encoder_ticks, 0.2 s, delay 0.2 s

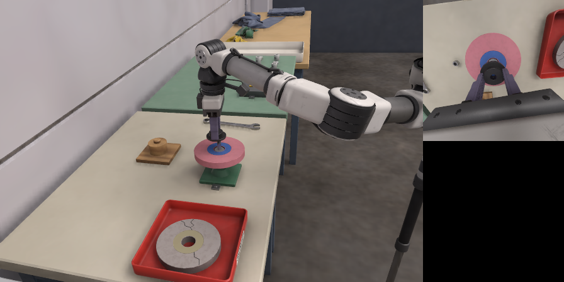R joints -43 102 80 82 -100 -101 -40, 810 12 1013, 1 0 -100, 2 100 0, 39. Torso joints 600. Base. Camera 699 854 1467, 13 -86 -50, -99 -11 -7
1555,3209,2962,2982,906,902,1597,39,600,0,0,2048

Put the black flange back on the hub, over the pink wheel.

1545,3197,2964,3006,912,909,1585,29,600,0,0,2048
